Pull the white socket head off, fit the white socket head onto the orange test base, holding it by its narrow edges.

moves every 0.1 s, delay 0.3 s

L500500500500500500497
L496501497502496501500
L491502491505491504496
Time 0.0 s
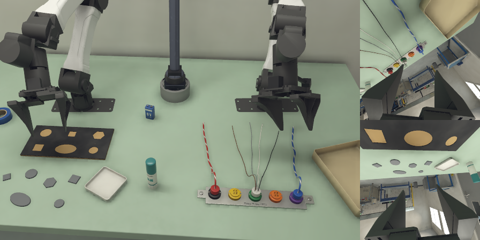C543 R420642398517561423596508528075 L575643393495577436569456442075

L484502485508485507500
L480502479510481510496
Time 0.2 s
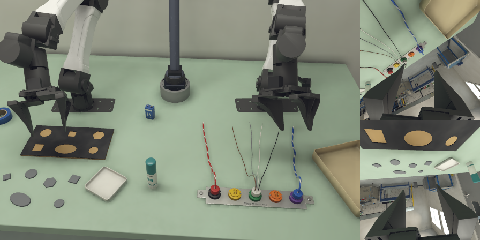C543 R420642398517561423596508528075 L575643393495577436569456442072

L475504477510479512500
L472507477511478514496
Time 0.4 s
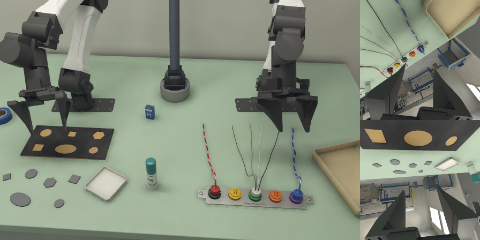C543 R420642398517561423596508528075 L573643392496579438570458442069

L471509478511477514500
L472510478511477515497
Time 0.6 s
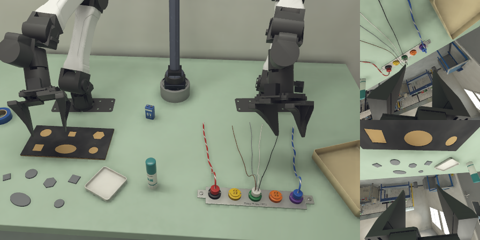C543 R420642398517561423596508528075 L569643388497581442576464445065

L472512478511477515500
L472515478511478515496
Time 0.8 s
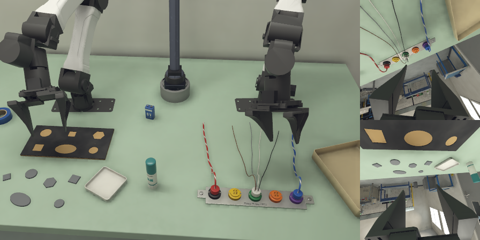C543 R420642398517561423596508528075 L565644384497584446582472451061

L472518477510478516500
L473520475509478516496
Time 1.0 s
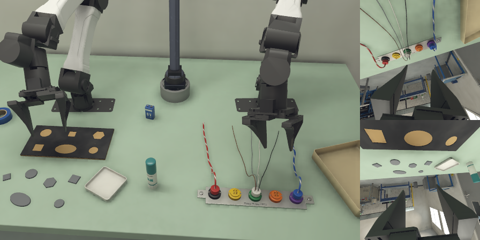C543 R420642398517561423596508528075 L561646379497587450588479458058

L477523475508478516500
L481526476507478515500
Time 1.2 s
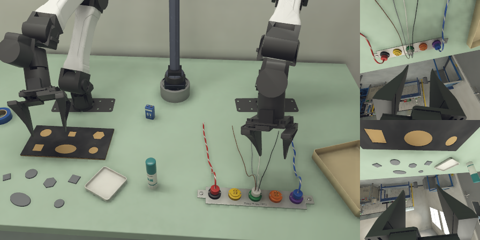C543 R420642398517561423596508528075 L557648375496589454593487466054

L486527483505481512500
L489525492504487508500
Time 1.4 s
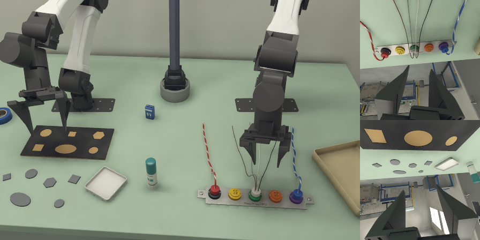C543 R420642398517561423596508528075 L554651372495591459597494475050

L492519497
L494514500501496503500
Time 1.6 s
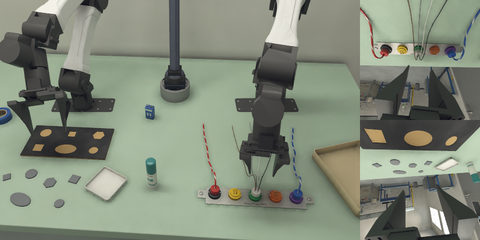C543 R420642398517561423596508528075 L552655369493592462599501484050

L497509499
L497505498500499501500
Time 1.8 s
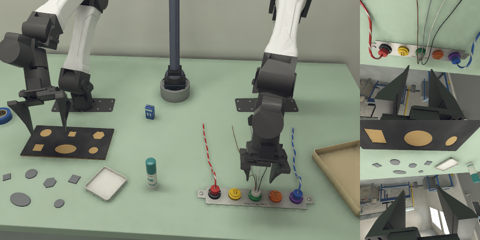C543 R420642398517561423596508528075 L551659368493593464599504491050

L498503498500499501500
hold
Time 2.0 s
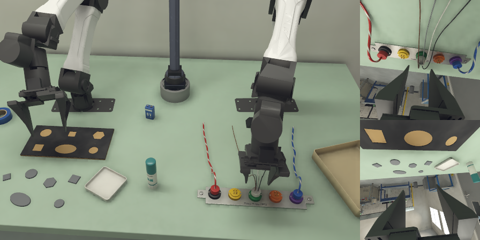C543 R420642398517561423596508528075 L550661369492593465600505492050

hold
L498501498
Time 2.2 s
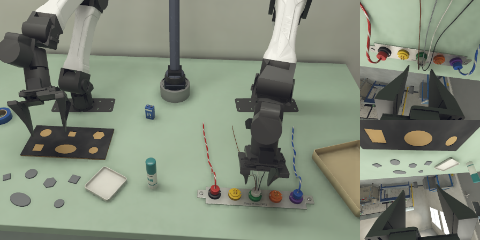C543 R420642398517561423596508528075 L550662369492593465600505492050

L499506495498499501500
L500511492498498501496
L501516493
L500517495499498501492
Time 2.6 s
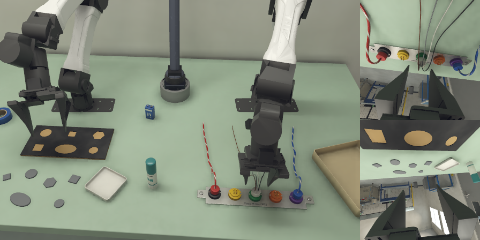C543 R420642398517561423596508528075 L550662369492593465600505493050

L500514496
L500511497499499501500
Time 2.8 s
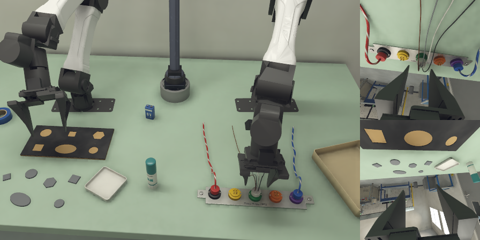C543 R420642398517561423596508528075 L550663368493593465600505493048

hold
L499505497
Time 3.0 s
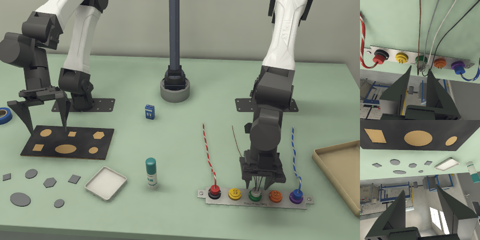C543 R420642398517561423596508528075 L551666368493593465600505494040

hold
L499502498
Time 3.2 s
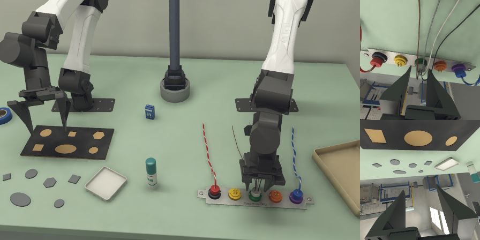C543 R420642398517561423596508528075 L551668368493594465600505494040

hold
L499501499500499501460
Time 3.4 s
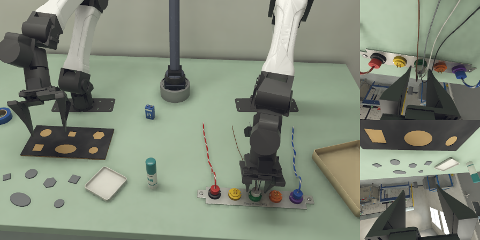C543 R420642398517561423596508528075 L551669368493593465600505494040

hold
hold
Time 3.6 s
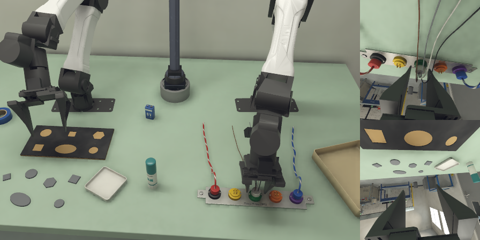C543 R420642398517561423596508528075 L551669368493593465600505494040

hold
hold
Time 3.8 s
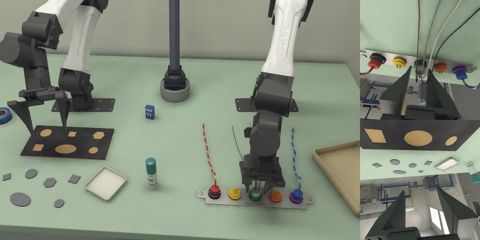C543 R420642398517561423596508528075 L551669368493593465600505494038

hold
L499496502501500501500
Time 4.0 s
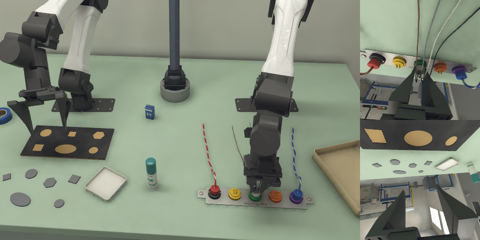C543 R420642398517561423596508528075 L551669368493593465600505494021

L500492505502500500500
L500487506
L500483505502502500500
L503480504502502501500
L507480502500503501500
L513487500500503501500
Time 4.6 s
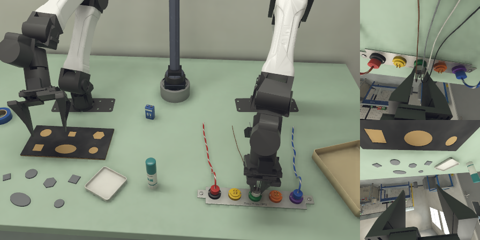C543 R420642398517561423596508528075 L551668368493593465600505494021

L519491497499502501500
L523495496498502501500
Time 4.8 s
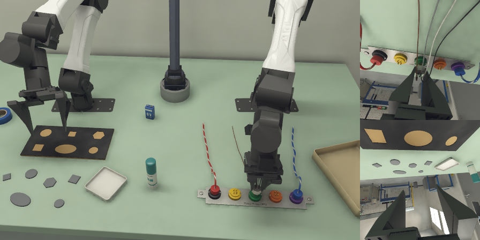C543 R420642398517561423596508528075 L551665368493593464600505494021

L524499497
L520503498499502500500
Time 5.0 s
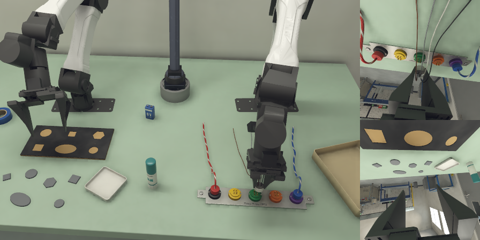C543 R420642398517561423596508528075 L553663367492593464600506493021

L515506498
L510507498
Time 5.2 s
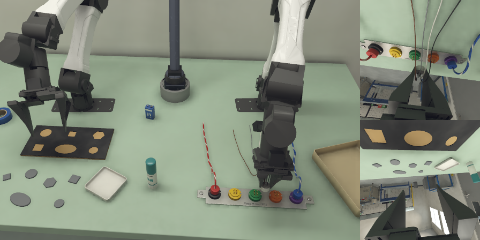C543 R420642398517561423596508528075 L556662367492593464600506494021

L506507498499502500500
L503506498
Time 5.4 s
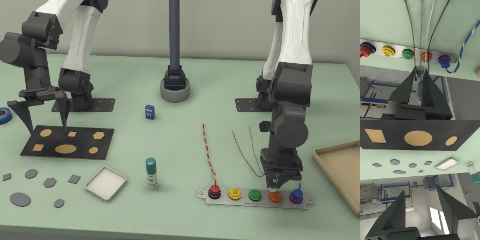C543 R420642398517561423596508528075 L560662367492593464600506494021

L501505498500502500500
L500504498
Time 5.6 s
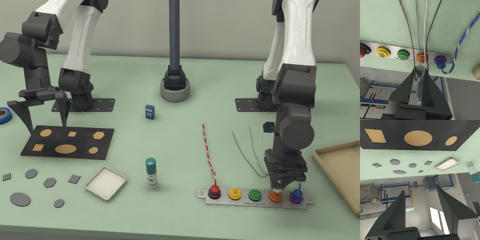C543 R420642398517561423596508528075 L562663367492593464600506494021

L500503499
hold
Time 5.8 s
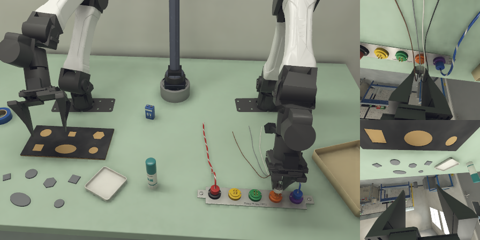C543 R420642398517561423596508528075 L563664367492593464600506494021

hold
L499503498499501501500
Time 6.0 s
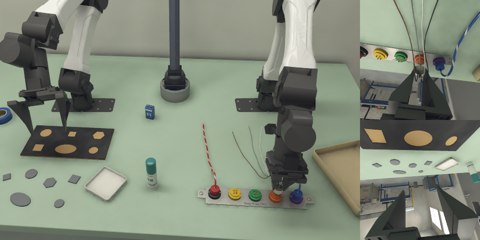C543 R420642398517561423596508528075 L563665367493593464600505493021

L498505498
L498506498
L498505498
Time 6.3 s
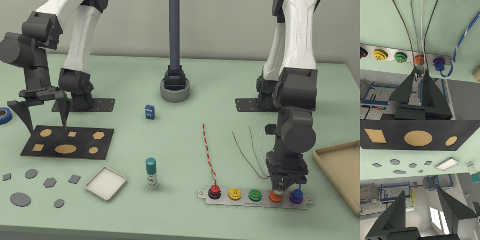C543 R420642398517561423596508528075 L563665367493593464600505493021

L499505498
L499504498
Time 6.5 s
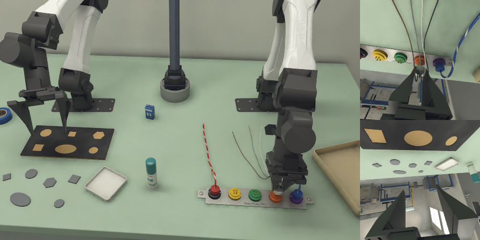C543 R420642398517561423596508528075 L563666367492593464600506493021

L499505499
L499506499
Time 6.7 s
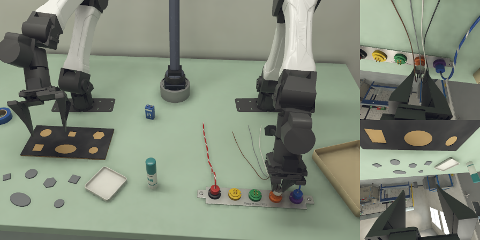C543 R420642398517561423596508528075 L563666367492593464600506493021

L499505500
hold
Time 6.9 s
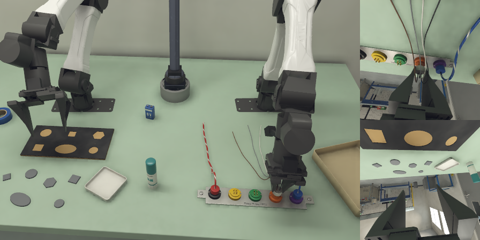C543 R420642398517561423596508528075 L563667367492593464600506493021

hold
L499506498
